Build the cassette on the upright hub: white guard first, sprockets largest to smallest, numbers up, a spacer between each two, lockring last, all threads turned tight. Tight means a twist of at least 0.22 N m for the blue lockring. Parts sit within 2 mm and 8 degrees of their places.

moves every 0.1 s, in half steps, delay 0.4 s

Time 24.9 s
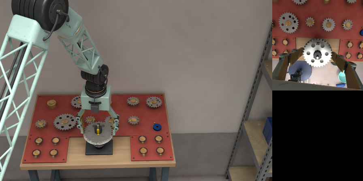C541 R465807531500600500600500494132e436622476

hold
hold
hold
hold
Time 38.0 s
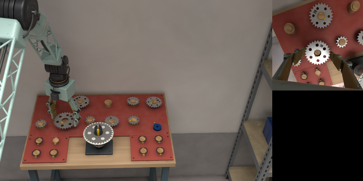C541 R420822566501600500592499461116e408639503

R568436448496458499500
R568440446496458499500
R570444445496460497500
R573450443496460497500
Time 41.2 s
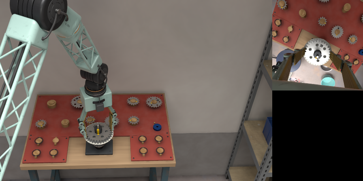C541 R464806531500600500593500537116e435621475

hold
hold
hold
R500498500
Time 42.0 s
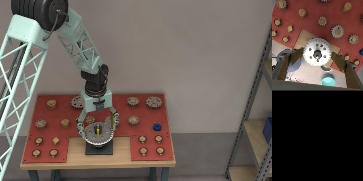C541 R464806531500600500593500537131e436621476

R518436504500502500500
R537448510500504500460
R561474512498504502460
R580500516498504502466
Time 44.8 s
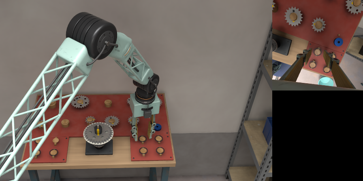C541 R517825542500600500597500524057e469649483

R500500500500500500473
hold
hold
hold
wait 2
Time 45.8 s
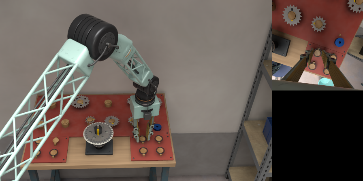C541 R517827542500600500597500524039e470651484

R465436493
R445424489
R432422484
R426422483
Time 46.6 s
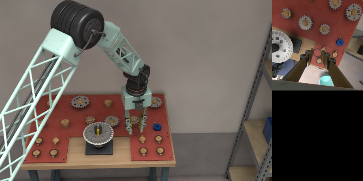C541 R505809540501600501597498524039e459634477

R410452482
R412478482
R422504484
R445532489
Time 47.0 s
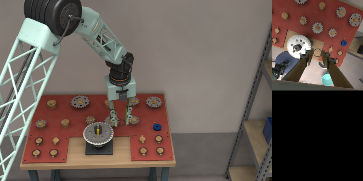C541 R488792536501600501597498524039e444620469

R465546493
R484544497
R494528499
R500512500
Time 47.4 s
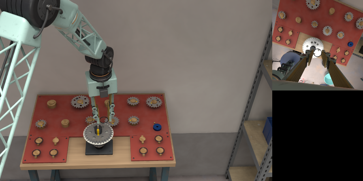C541 R469786532502600501597498524039e432612465

hold
hold
hold
R500502500
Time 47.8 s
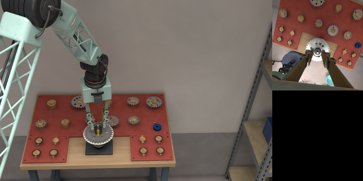C541 R464795531500600500597500524039e432615469

R500502502
R500504502
R500506500
R500512500
R500516500
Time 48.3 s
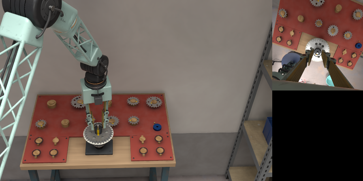C541 R465795531500600500597500524039e433615470

R500518500
R500518500
R500518500
R500518500
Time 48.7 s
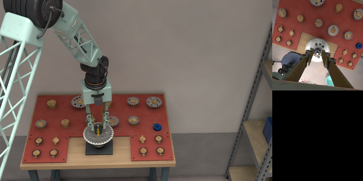C541 R464797531500600500597500524039e433616471

R500514500
R500510500
R500506500
hold
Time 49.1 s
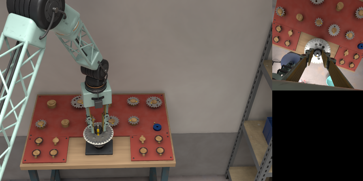C541 R464801531500600500597500524039e434618473

hold
R500500500500500500515
hold
hold
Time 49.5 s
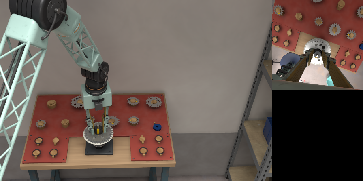C541 R464803531500600500597500524039e435620474

hold
R500494500500500500540
R500482500500500500540
R499462504500500500540
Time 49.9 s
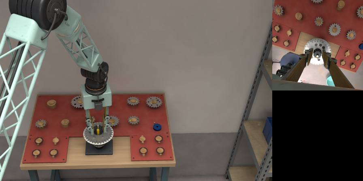C541 R464803531500600500597500524051e435620474

R496442509500500500540
R489440524500500500527
R481454545
R472482568498498500500
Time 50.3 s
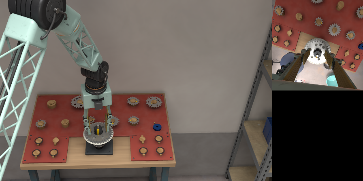C541 R464802531500600500597500524077e435619473

R464504585498496500500
R460522596500496500500
R460534598502496500500
R460540594502496500500
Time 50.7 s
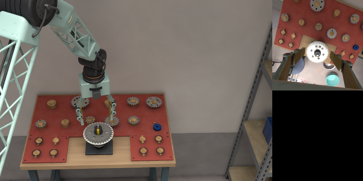C541 R462790537500600501597500524118e429614469

R462542594504496501500
R462544594504496501500
R461544592504496501500
R460546594504494501500
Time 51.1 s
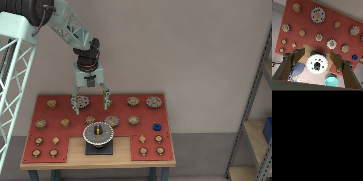C541 R454793557500600498596500527118e425622482

R463544592
R463546590506496501500
R464550585
R471552572506498499500
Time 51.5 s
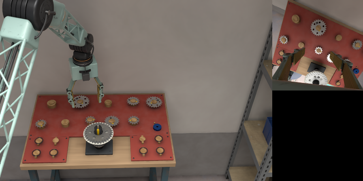C541 R446802577500600498595501530118e421636497

R479552553
R487544532
R493534515
R499520504
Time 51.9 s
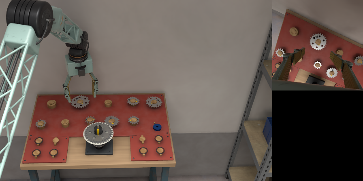C541 R438812597500600498595501533118e417652511

hold
R500504498
hold
hold
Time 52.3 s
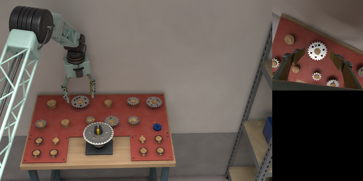C541 R434821605500600499594500533118e415661517

hold
R500506500
R500512502
R500516502
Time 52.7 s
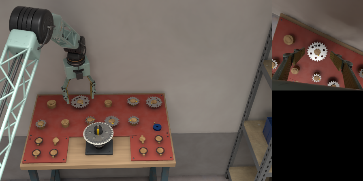C541 R434822605500600500594500533118e415661517

R500514500
R500510500
R500506500
hold
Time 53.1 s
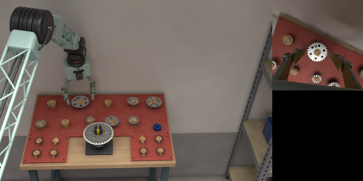C541 R434824605500600500594500533118e415662517

R500500498500500500471
hold
R500500500
hold
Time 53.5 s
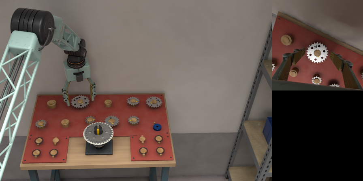C541 R434826605500600500594500533118e415663518

hold
hold
R500498500
R500488500
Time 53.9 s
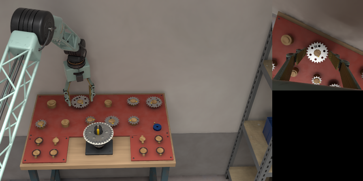C541 R434826605500600500594500533100e415663518

R501476496
R506460481
R516450462500504502500
R526444442500512502500
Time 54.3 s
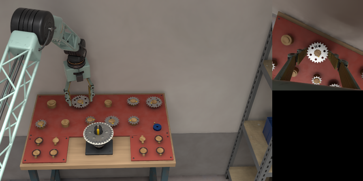C541 R434826605500600500594500533099e415663518

R531448427498518502500
R533452417496522501500
R536454415496526501500
R536454415496528499500
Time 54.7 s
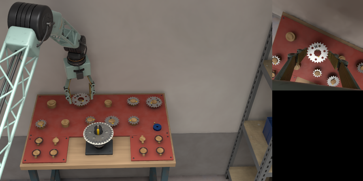C541 R437816599500600501595499531099e416656513

R536454415494530499500
R536456415494530501500
R538456414494528501500
R538458414496528501500
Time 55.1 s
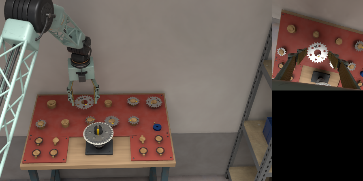C541 R444806581500600502599500513099e420640501

R538458414496528499500
R538464412496528499500
R536470411494526501500
R536486415494522501500
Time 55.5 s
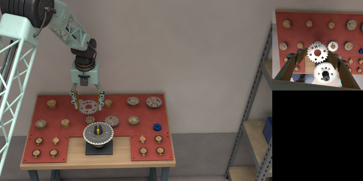C541 R452796562500600502600500490099e424627487

R534502423496514501500
R526520442496508499500
R518532463
R508534483
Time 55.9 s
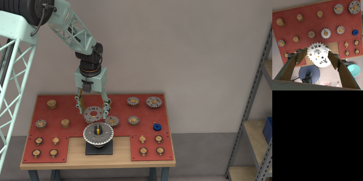C541 R460789543500600502595501470099e427616473

R503526496
R500512500
hold
hold
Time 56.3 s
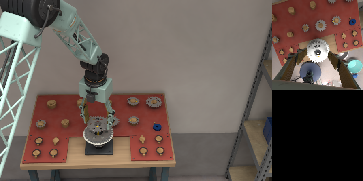C541 R464794531499600500594501465099e432614468

hold
R500500500500502500500
R500502500
R500504500
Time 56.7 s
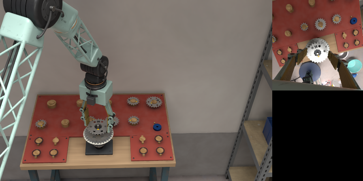C541 R465796531500600500594500465099e433616470

R500506500
R500510500
R500516502
R500518502
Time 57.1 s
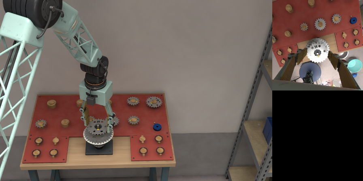C541 R465797531500600500593500464099e433616470

R500518500
R500518500
R500518500
R500514500
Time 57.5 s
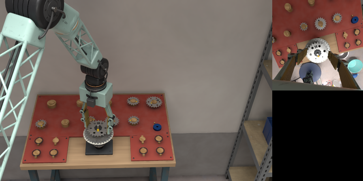C541 R465800531500600500593500464099e434617472

R500510500
hold
R500502500
hold
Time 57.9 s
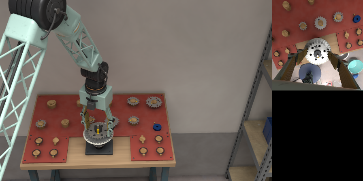C541 R465803531500600500593500464099e435619474

hold
R500502500500500500515
hold
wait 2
R500494500
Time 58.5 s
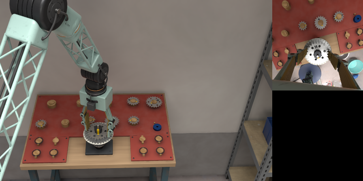C541 R465804531500600500593500464099e435620475

R500482500
R498464500500500500460
R496446499500500500460
R484442497500500500460
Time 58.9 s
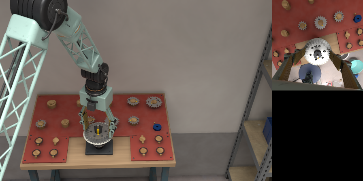C541 R465805531500600500593500464114e435620475

R469448494500502500460
R447468487498502500467
R426492481
R416516481500500502500
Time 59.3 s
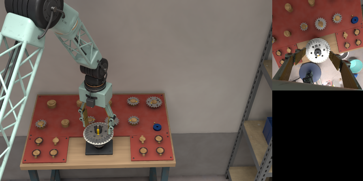C541 R464797531500600500593500464104e433616471

R412534480
R416548481
R417554479
R420558480
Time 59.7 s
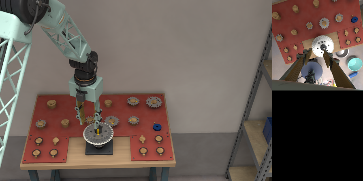C541 R453790529501600500593499463057e424609465

R422560480500502502500
R426562483
R434560484
R447558487
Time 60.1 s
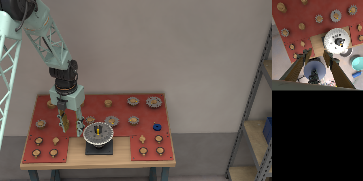C541 R434799524501600500593499463057e416611471

R465552493
R481542494
R493528496
R498516498
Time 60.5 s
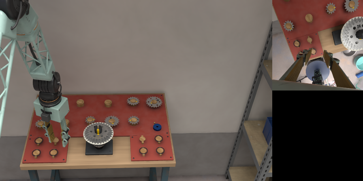C541 R418813520502600500593498463057e408617481

R500506500
hold
hold
R500506502
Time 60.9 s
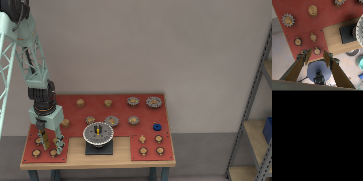C541 R413822519501600500593499463057e406624489

R500514502
R500520502
R498518500
R498512500
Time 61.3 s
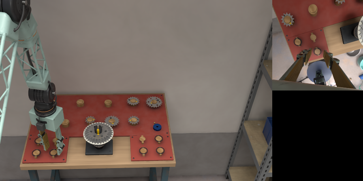C541 R413823519500600500593500463057e407624489

R500506500
hold
hold
hold
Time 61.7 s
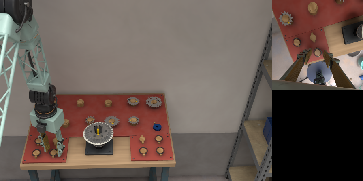C541 R412827519500600500593500463057e407627492

R500500500500500500473
hold
hold
hold
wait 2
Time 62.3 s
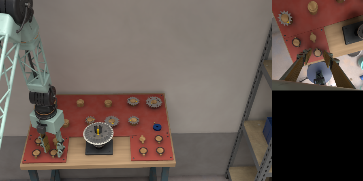C541 R412827519500600500593500463057e407628493

R500498500
R500488500
R504472501
R518452504
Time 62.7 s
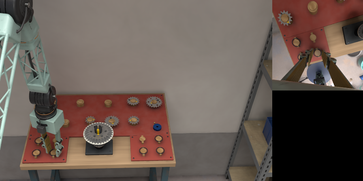C541 R412827519500600500593500463040e407628493

R535436507
R554426513
R568422516
R576422518
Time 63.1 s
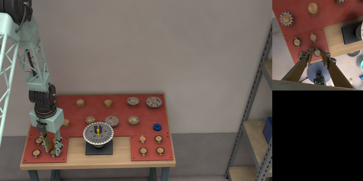C541 R413824519500600500593500463040e407625490

R578424518
R580428518
R582432519
R588440520
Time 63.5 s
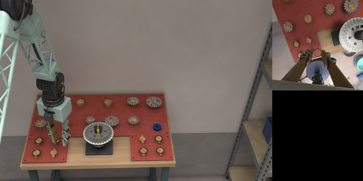C541 R424809522500600501593501463040e412615477

R592452521
R589478522
R580504518
R558532514
